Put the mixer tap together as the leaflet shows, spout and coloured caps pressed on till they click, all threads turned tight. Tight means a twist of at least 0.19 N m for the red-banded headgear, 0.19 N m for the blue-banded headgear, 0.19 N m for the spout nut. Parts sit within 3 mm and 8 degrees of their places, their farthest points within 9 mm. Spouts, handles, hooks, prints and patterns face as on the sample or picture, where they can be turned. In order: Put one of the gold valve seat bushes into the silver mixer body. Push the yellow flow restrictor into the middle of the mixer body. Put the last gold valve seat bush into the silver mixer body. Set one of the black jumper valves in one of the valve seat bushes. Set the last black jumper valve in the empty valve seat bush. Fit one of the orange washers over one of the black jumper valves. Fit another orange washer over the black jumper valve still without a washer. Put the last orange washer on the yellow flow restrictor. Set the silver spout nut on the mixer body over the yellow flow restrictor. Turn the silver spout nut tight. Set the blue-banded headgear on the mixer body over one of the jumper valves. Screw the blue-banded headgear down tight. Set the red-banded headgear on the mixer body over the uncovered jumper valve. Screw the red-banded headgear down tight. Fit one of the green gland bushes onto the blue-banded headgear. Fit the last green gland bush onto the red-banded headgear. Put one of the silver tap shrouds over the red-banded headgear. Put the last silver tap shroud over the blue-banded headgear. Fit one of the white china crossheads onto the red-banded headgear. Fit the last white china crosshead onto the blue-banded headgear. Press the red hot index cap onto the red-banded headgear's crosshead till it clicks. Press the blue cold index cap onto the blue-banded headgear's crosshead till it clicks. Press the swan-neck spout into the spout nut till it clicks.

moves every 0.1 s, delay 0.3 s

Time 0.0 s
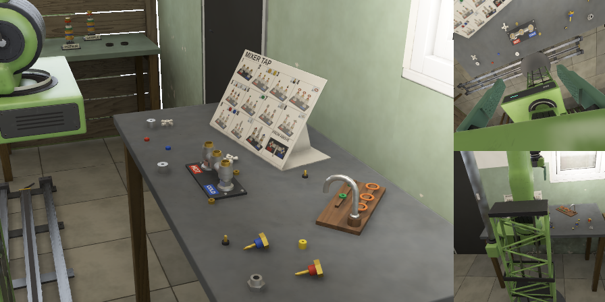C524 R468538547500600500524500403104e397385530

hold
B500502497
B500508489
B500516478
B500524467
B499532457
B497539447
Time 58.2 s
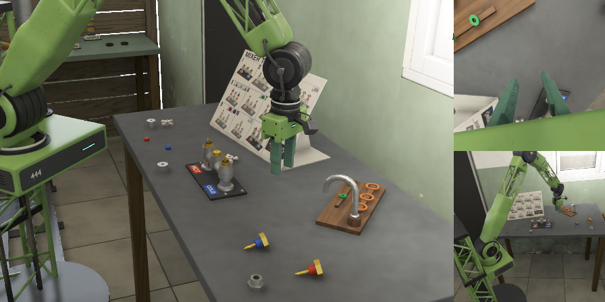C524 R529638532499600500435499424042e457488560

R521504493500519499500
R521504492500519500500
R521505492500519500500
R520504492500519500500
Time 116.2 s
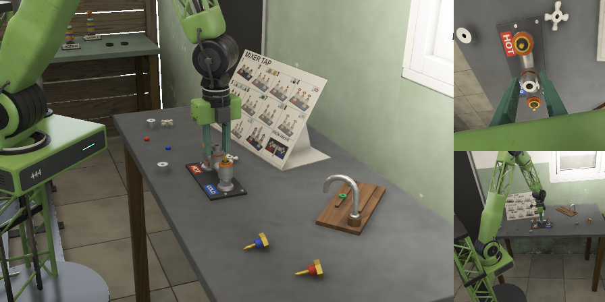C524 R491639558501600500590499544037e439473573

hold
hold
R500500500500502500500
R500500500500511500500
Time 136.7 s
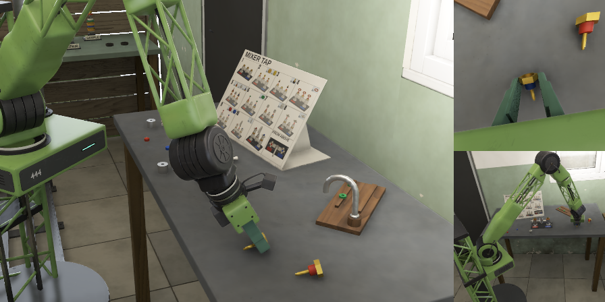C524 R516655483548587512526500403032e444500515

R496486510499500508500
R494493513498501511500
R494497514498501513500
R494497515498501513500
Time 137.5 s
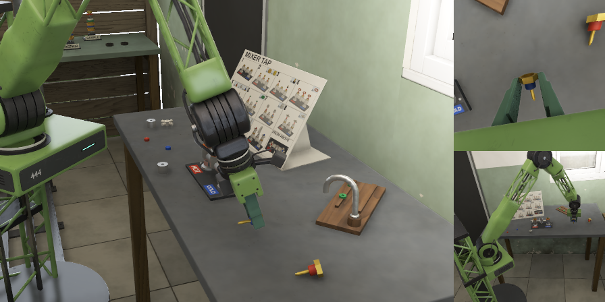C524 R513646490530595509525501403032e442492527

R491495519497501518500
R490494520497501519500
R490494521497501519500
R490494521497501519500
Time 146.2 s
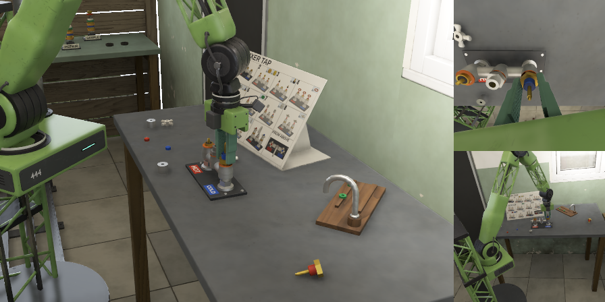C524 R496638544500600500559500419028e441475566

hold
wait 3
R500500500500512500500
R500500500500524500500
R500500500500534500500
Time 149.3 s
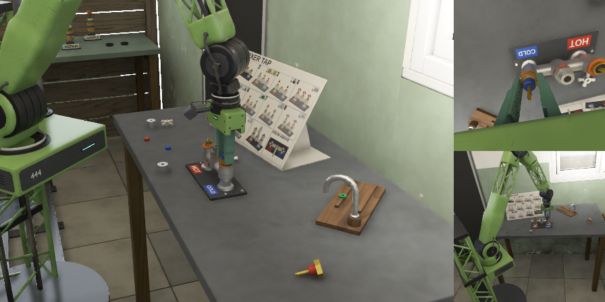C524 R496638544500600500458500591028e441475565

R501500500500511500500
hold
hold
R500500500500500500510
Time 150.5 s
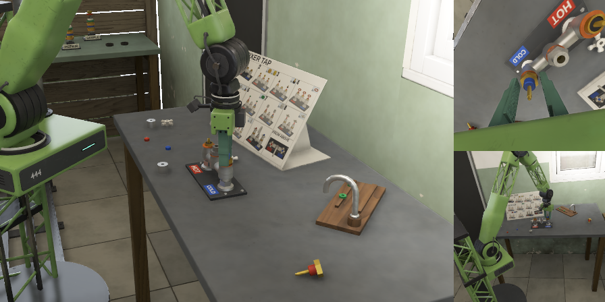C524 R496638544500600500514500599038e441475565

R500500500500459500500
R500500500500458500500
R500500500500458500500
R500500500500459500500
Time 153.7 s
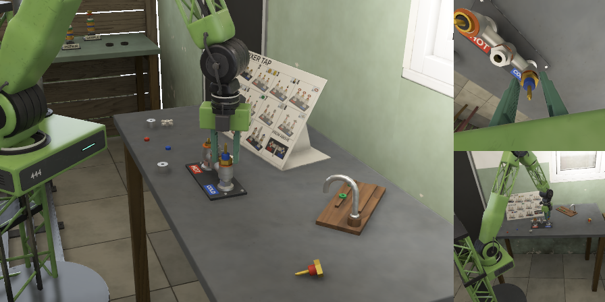C524 R496638544500600500600500491038e441475565

R500500500500492500500
hold
R500500500500500500482
hold
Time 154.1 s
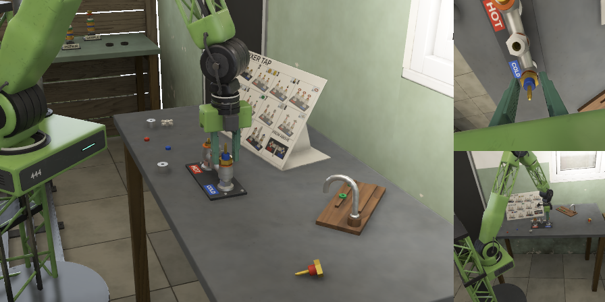C524 R496638544500600500593500536038e441475565

hold
hold
R500500500500501500500
R500500500500510500500
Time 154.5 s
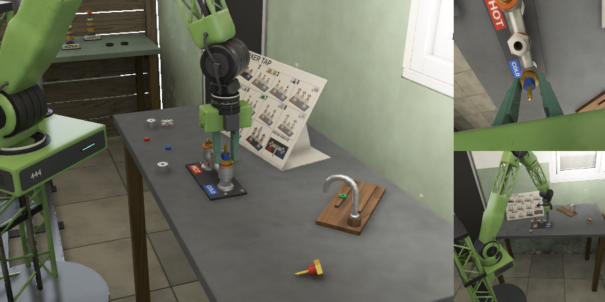C524 R496638544500600500593500537028e441475565

R500500500500522500500
R500500500500532500500
R500500500500538500500
R500500500500541500500
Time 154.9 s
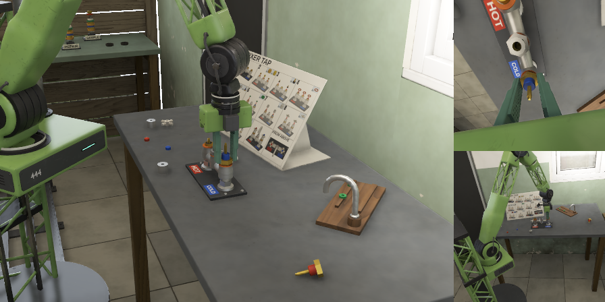C524 R496638544500600500595500532028e441475565

R500500500500541500500
R500500500500541500500
R500500500500542500500
R500500500500542500500
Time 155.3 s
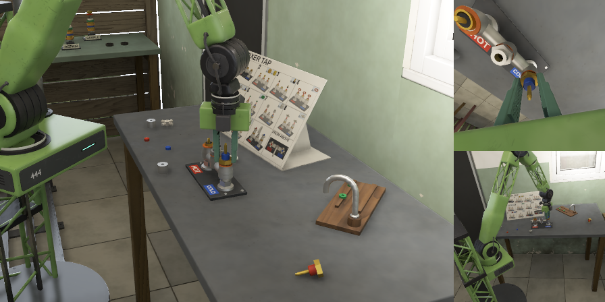C524 R496638544500600500598500479028e441475565

R500500500500541500500
R500500500500541500500
R500500500500542500500
R500500500500542500500
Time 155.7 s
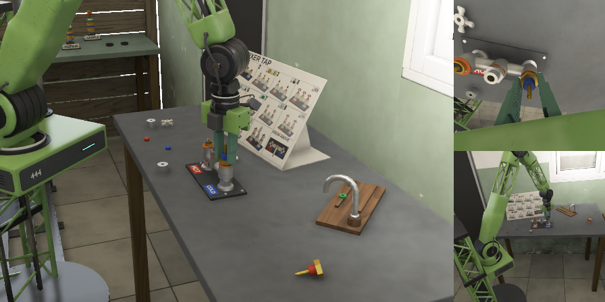C524 R496638544500600500568500427028e441475566

R500500500500541500500
R500500500500541500500
R500500500500542500500
R500500500500542500500
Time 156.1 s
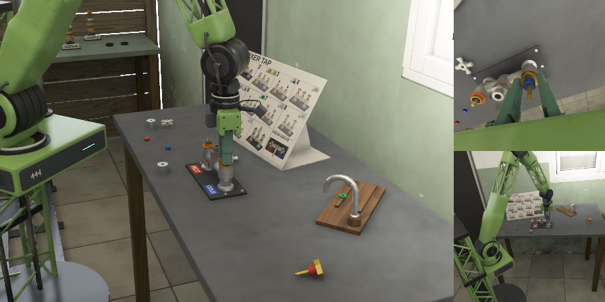C524 R496638544500600500521500402028e441476566

R500500500500541500500
R500500500500541500500
R500500500500542500500
R500500500500542500500
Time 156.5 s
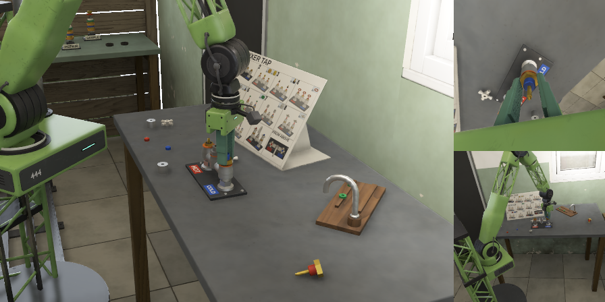C524 R496638544500600500453500412028e441476566

R500500500500541500500
R500500500500541500500
R500500500500541500500
R500500500500542500500
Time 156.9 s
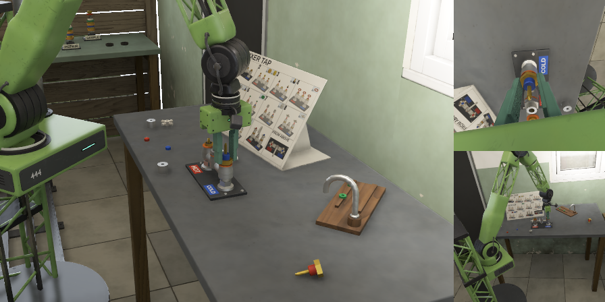C524 R496638544500600500411500455028e441476566

R500500500500542500500
R500500500500541500500
R500500500500541500500
R500500500500542500500
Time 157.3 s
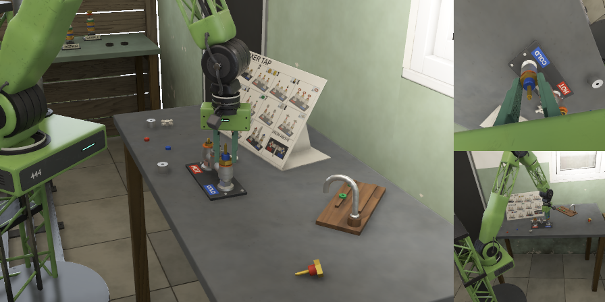C524 R496638544500600500401500514028e441476565

R500500500500542500500
R500500500500541500500
R500500500500541500500
R500500500500542500500
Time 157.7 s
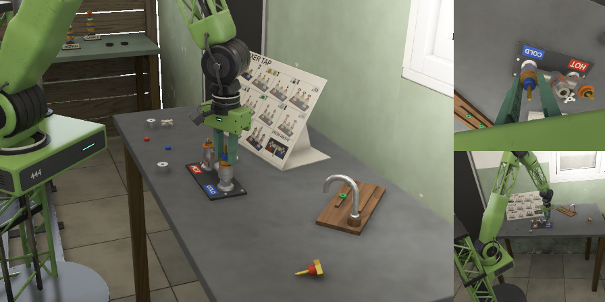C524 R496638544500600500427500569028e441476565

R500500500500539500500
R500500500500533500500
R500500500500523500500
hold
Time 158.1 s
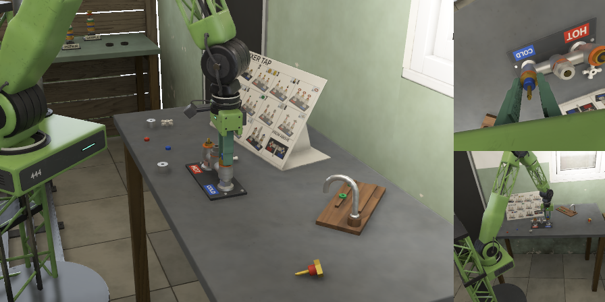C524 R496638544500600500481500598028e441476565

hold
R500500500500500500510
R500500500500500500509
hold
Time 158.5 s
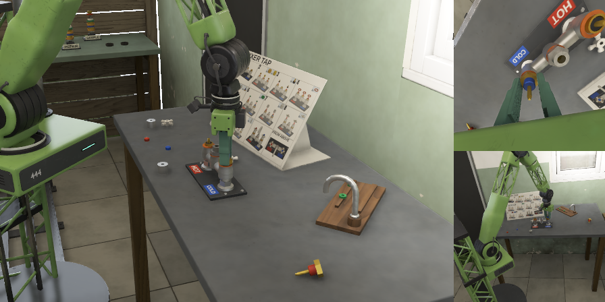C524 R496638544500600500515500599028e441476565

hold
hold
R500500500500492500500
R500500500500481500500
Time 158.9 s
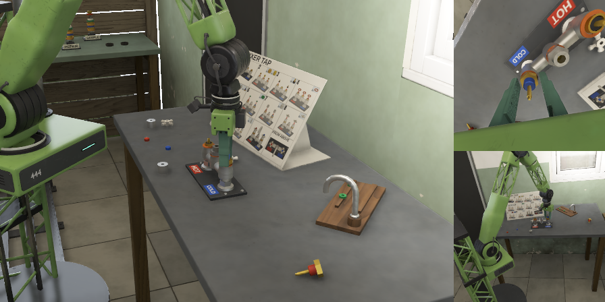C524 R496638544500600500515500599037e441476565

R500500500500470500500
R500500500500463500500
R500500500500459500500
R500500500500459500500
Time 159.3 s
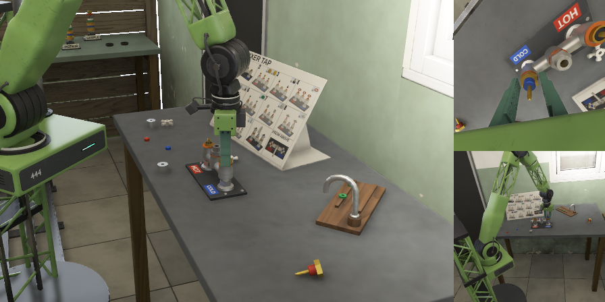C524 R496638544500600500496500600037e441476565

R500500500500459500500
R500500500500458500500
R500500500500458500500
R500500500500459500500
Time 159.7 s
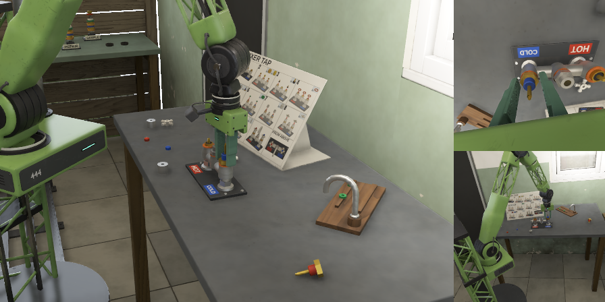C524 R496638544500600500441500581037e441476565

R500500500500459500500
R500500500500459500500
R500500500500458500500
R500500500500458500500
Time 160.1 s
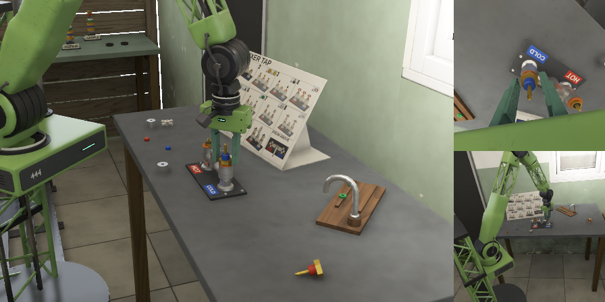C524 R496638544500600500405500531037e441476565

R500500500500459500500
R500500500500459500500
R500500500500459500500
R500500500500458500500
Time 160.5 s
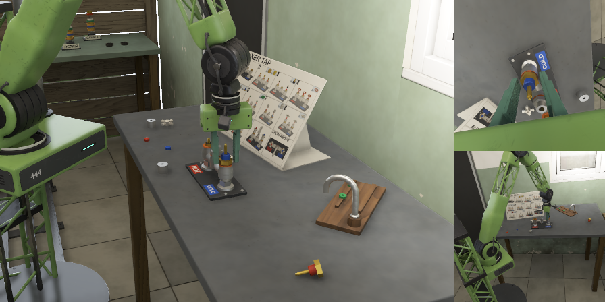C524 R496638544500600500404500470037e441476566

R500500500500458500500
R500500500500459501500
R500500500500459501500
R500501500500459500500
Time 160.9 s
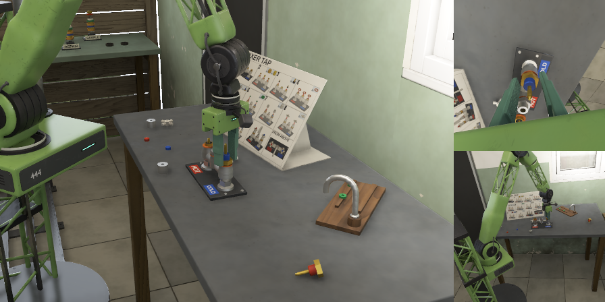C524 R496638544500600500439500421037e441476566

R500500500500458500500
R500500500500458500500
R500500500500459500500
R499500500500459500500
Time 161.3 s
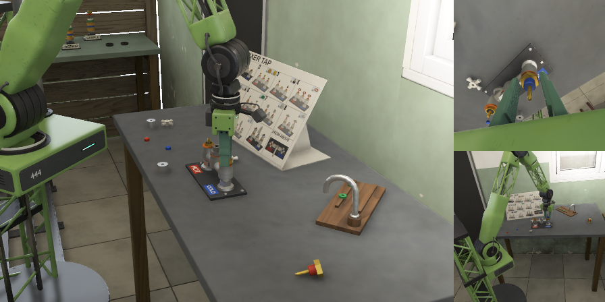C524 R496639544500600500496500400037e442476566

R500500500500458500500
R500500500500458500500
R500500500500459500500
R500500500500459500500
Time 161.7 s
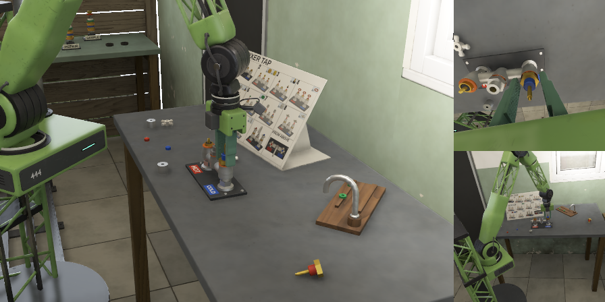C524 R496639544500600500554500416037e441476566

R500500500500459500500
R500500500500459500500
R500500500500458500500
R500500500500461500500
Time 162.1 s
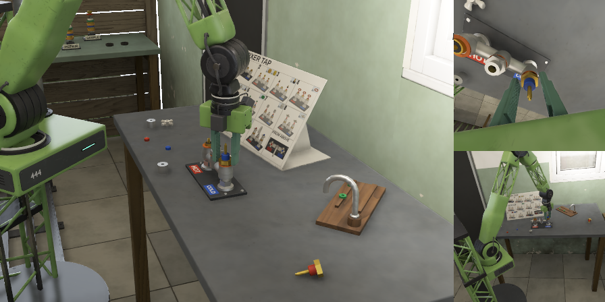C524 R496639544500600500593500463037e441476566

R500500500500466500500
R500500500500474500500
R500500500500487500500
hold
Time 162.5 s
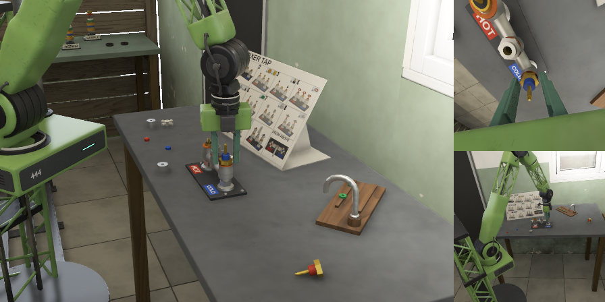C524 R496639544500600500598500520037e441476565

hold
R500500500500500500483
hold
hold
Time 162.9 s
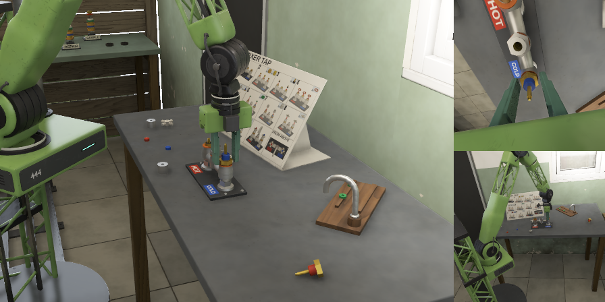C524 R496639544500600500593500537037e441476565

hold
hold
hold
R500500500500506500500
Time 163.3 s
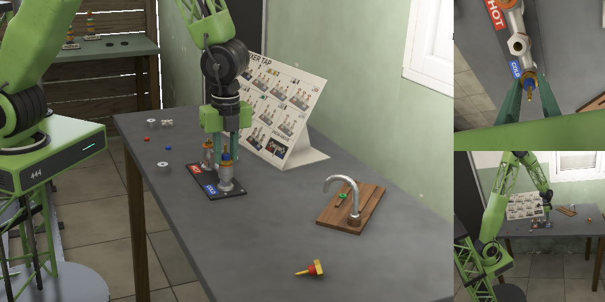C524 R496639544500600500593500537028e441476565

R500500500500517500500
R500500500500528500500
R500500500500536500500
R500500500500540500500
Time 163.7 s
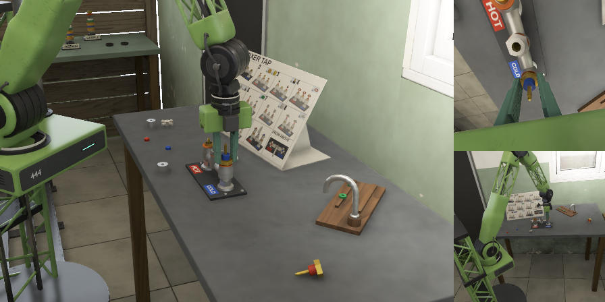C524 R496639544500600500594500534028e441476565

R500500500500541500500
R500500500500542500500
R500500500500542500500
R500500500500541500500
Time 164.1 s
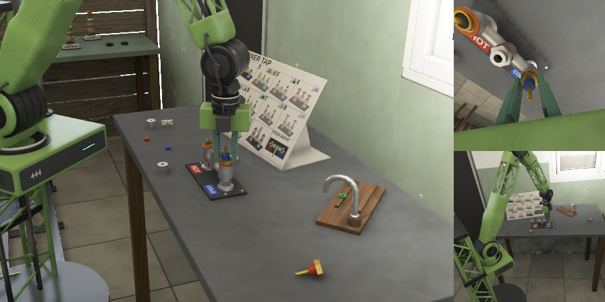C524 R496639544500600500598500478028e441476566

R500500500500541500500
R500500500500542500500
R500500500500542500500
R500500500500541500500
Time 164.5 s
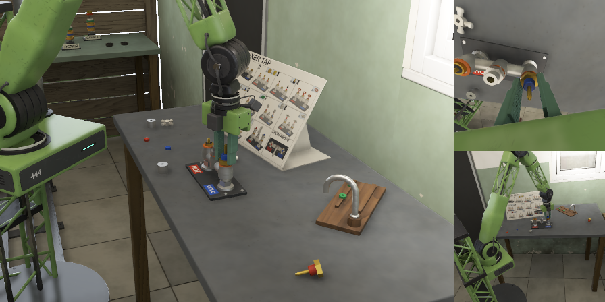C524 R496639544500600500567500426028e441476566

R500500500500541500500
R500500500500542500500
R500500500500542500500
R500500500500541500500
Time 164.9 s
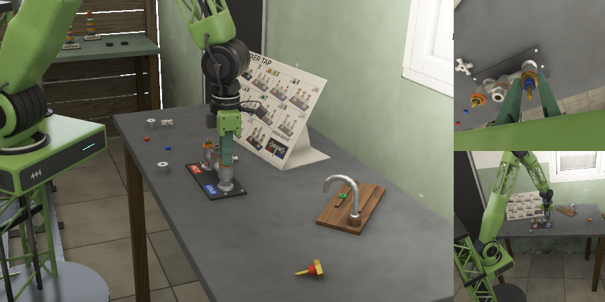C524 R496639544500600500512500401028e442476565

R500500500500541500500
R500500500500542500500
R500500500500542500500
R500500500500541500500
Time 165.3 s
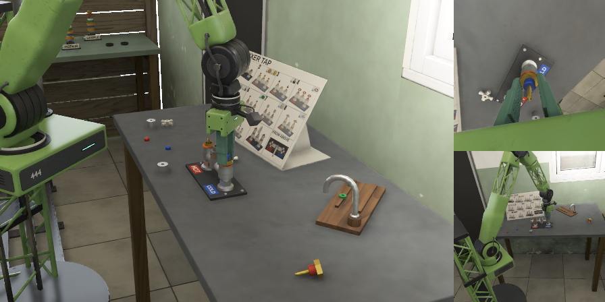C524 R496639544500600500452500412028e442476565

R500500500500541500500
R500500500500541500500
R500500500500542500500
R500500500500542500500
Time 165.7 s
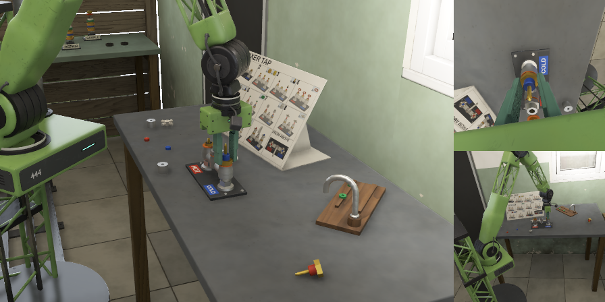C524 R496639544500600500414500449028e442476565

R500500500500541500500
R500500500500541500500
R500500500500542500500
R500500500500542500500
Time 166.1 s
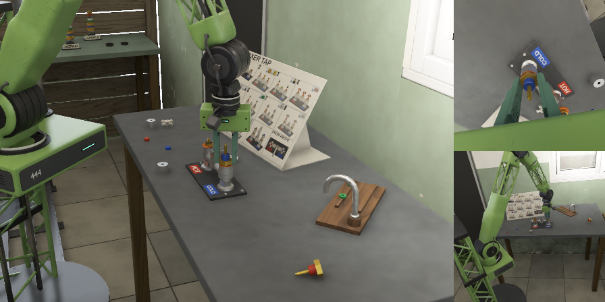C524 R496639544500600500401500516028e442476565

R500500500500541500500
R500500500500541500500
R500500500500541500500
R500500500500542500500
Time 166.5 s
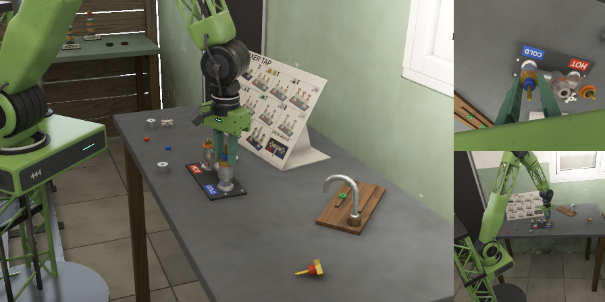C524 R496639544500600500429500570028e442476565

R500500500500540500500
R500500500500536500500
R500500500500528500500
R500500500500515500500
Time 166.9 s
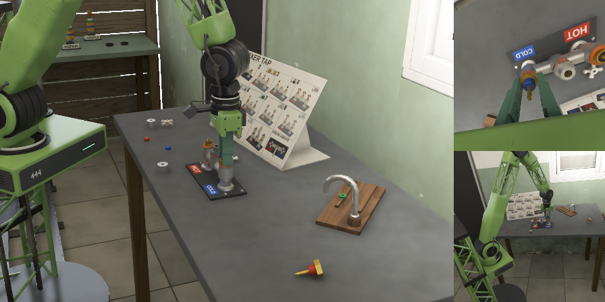C524 R496639544500600500474500597028e442476565

hold
hold
R500500500500500500510
R500500500500500500509
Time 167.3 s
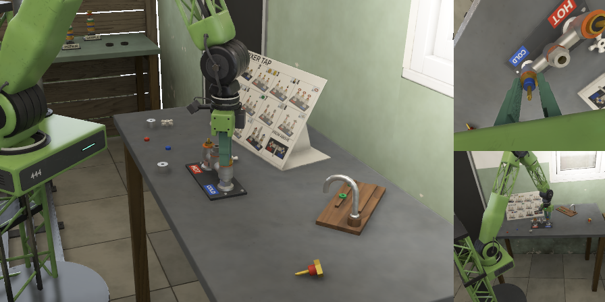C524 R496639544500600500515500599028e441476565

hold
hold
hold
R500500500500491500500
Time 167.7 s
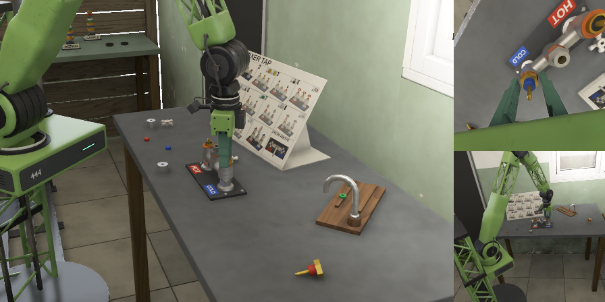C524 R496639544500600500515500599037e441476565

R500500500500479500500
R500500500500469500500
R500500500500463500500
R500500500500459500500
R500500500500458500500
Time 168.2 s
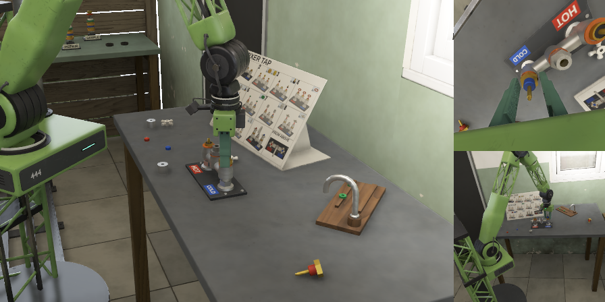C524 R496639544500600500500500600037e441476565

R500500500500459500500
R500500500500459500500
R500500500500459500500
R500500500500458500500
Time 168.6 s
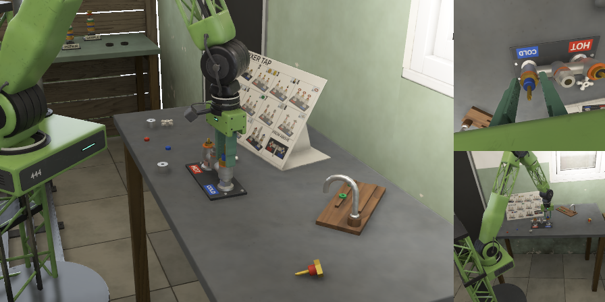C524 R496639544500600500445500584037e442476565

R500500500500458500500
R500500500500459500500
R500500500500459500500
R500500500500459500500
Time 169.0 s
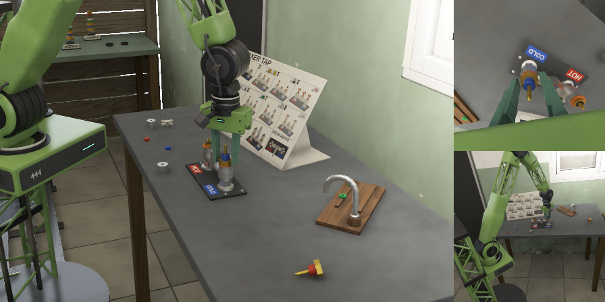C524 R496639544500600500407500537037e442476565

R500500500500459500500
R500500500500458500500
R500500500500458500500
R500500500500459500500
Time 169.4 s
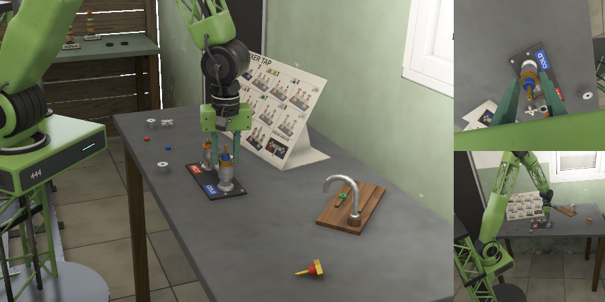C524 R496639544500600500403500477037e442476565

R500500500500459500500
R500500500500458500500
R500500500500458500500
R500500500500459500500
